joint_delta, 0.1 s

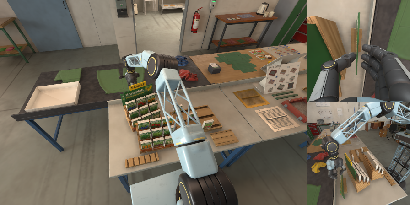R joints 3 67 22 54 -24 58 21, 972 92 255, 7 0 -100, 100 -6 7, 15, tips 0 -20 176, 30 18 178, 0 18 178, -30 18 178. Torso joints 716. Base. Camera 18 180 1067, 66 -19 -73, -28 -96 0

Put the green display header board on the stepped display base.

R498514494504498478502499t500500500i500500499m500500500r500500500 B500500500
